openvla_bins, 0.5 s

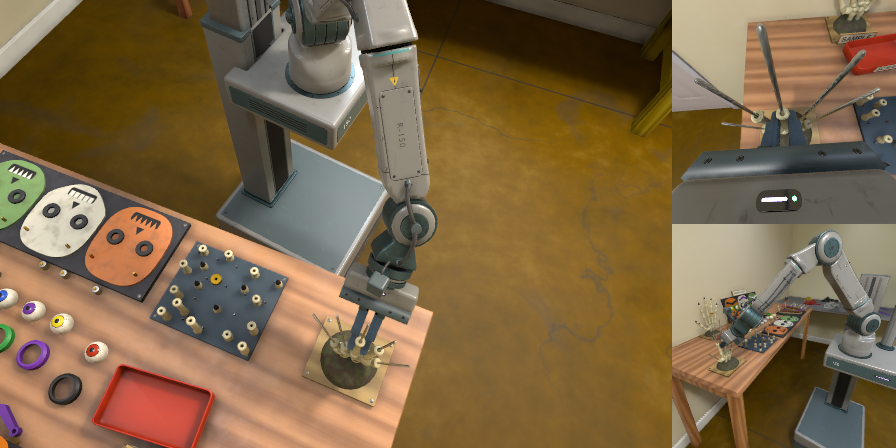R 38 192 748, -31 90 31, -92 -36 13, 11. Base. Camera 871, 3 -48 -88

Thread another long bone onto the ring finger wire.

129 125 129 127 128 128 59 128 128 128
